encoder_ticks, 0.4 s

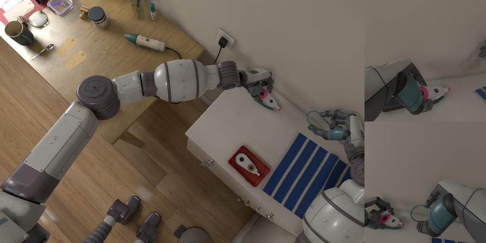R joints 77 39 -19 76 64 -70 26, 928 -359 1005, 8 58 -81, 99 -13 1, 28, tips 23 24 153, 22 89 154, 9 56 79. L joints 101 15 -82 62 73 -35 53, 955 -157 893, -7 -61 -79, -99 11 0, 24, tips 22 -26 153, 22 -87 155, 9 -55 80. Torso joints 427. Base. Camera 507 -50 1791, 16 12 -98, 58 -81 0
2924,2490,1834,2908,2778,1255,2348,28,23,24,153,22,89,154,9,56,79,3202,2219,1119,2752,2879,1653,2653,24,22,-26,153,22,-87,155,9,-55,80,427,0,0,2048

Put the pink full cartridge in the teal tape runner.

2924,2490,1834,2909,2778,1255,2349,13,25,63,141,28,50,141,9,56,79,3189,2215,1120,2743,2875,1662,2644,10,22,-32,152,23,-81,154,9,-55,81,427,0,0,2048
